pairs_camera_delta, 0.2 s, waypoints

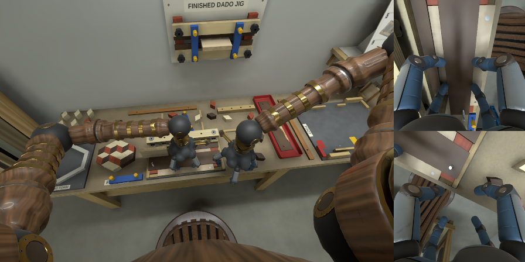R 167 163 757, 0 56 83, 98 15 -10, 101, tips 0 -60 179, 60 0 179, 0 60 179, -60 1 179. L -61 140 824, 0 55 83, 78 52 -35, 86, tips 0 53 178, 54 -3 178, 3 -53 179, -54 3 179. Base. Camera 784, 0 -55 -83

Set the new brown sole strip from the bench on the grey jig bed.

R: position x=+0 y=+0 z=+0 grip=+1 thumb thumb_x=+0 thumb_y=+0 thumb_z=+0 index index_x=+0 index_y=+0 index_z=+0 middle middle_x=+0 middle_y=+1 middle_z=+0 ring ring_x=+0 ring_y=+0 ring_z=+0 | L: position x=+0 y=-1 z=-1 rotation rx=+0.1 ry=-0.1 rz=+0.0 grip=+7 thumb thumb_x=+0 thumb_y=+5 thumb_z=+0 index index_x=+4 index_y=+3 index_z=+0 middle middle_x=-3 middle_y=-5 middle_z=+0 ring ring_x=-4 ring_y=-3 ring_z=+0 | base forward=+0 left=+0 turn_left=+0.0
